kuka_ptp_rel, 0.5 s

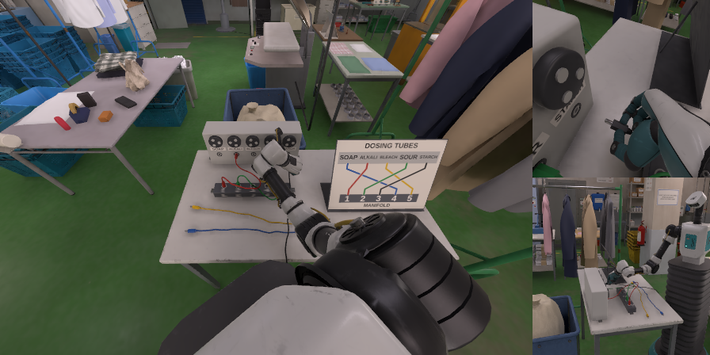R joints 18 17 82 -21 -97 127, 463 -472 884, 42 -14 -90, -56 -81 -14, 3, tips 19 34 106, 18 57 107, 6 45 62, -11 44 55, -23 42 51. Torso joints 408. Base. Head -35 50. Camera 58 -49 1506, 52 -37 -77, -58 -81 0

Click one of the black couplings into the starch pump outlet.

PTP_REL {A1 9.27, A2 0.89, A3 -13.45, A4 1.26, A5 3.48, A6 -2.33}
GRIP(0.0)
SET_thumb({thumb_x -0.2, thumb_y 0.7, thumb_z 0.1})
SET_index({index_x -0.1, index_y 0.2, index_z 1.0})
